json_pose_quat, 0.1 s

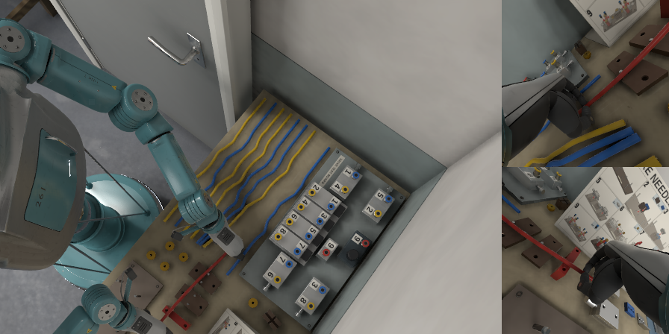R 363 -298 52, 0 0 -100, 84 -54 0, 0, tips 17 41 106, 19 57 108, 7 45 63. L 524 -85 -6, 1 -1 -100, -82 57 -1, 0, tips 18 -39 104, 19 -57 106, 6 -45 63. Base. Camera 609 -228 1406, -3 26 -97, 100 8 -1
{"right": {"position": [0.363, -0.298, 0.052], "rotation": [0.001, -0.878, -0.479, 0.000], "gripper": 0.000, "thumb": [0.017, 0.041, 0.106], "index": [0.019, 0.057, 0.108], "middle": [0.007, 0.045, 0.063]}, "left": {"position": [0.524, -0.085, -0.006], "rotation": [0.001, -0.466, 0.885, -0.005], "gripper": 0.000, "thumb": [0.018, -0.039, 0.104], "index": [0.019, -0.057, 0.106], "middle": [0.006, -0.045, 0.063]}, "base": [0.000, 0.000, 0.000]}

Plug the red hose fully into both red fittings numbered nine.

{"right": {"thumb": [0.023, 0.067, 0.083], "index": [0.025, 0.029, 0.085]}, "left": {"position": [0.524, -0.084, -0.008], "rotation": [0.001, -0.467, 0.884, -0.002], "thumb": [0.019, -0.047, 0.101], "index": [0.020, -0.050, 0.103], "middle": [0.006, -0.044, 0.063]}}
